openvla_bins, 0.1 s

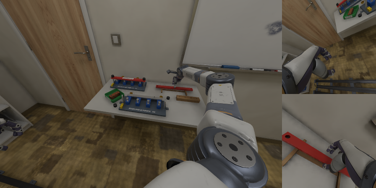R 317 -85 918, 0 79 61, 18 -60 78, 45, tips 15 17 124, 23 77 125, 6 77 125, -10 41 66, -21 39 60. L -507 179 376, 0 79 61, 14 60 -78, 41, tips 15 -19 124, 24 -75 125, 7 -75 126, -10 -40 66, -21 -39 60. Base. Head -41 37. Camera 527, 0 -79 -61

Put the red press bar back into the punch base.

128 132 132 128 127 128 120 128 128 128 128 128 128 128 128 128 128 128 128 128 128 128 128 128 128 128 128 128 109 128 128 128 128 128 128 128 128 128 128 128 128 128 128 128 128 128 128 128 128
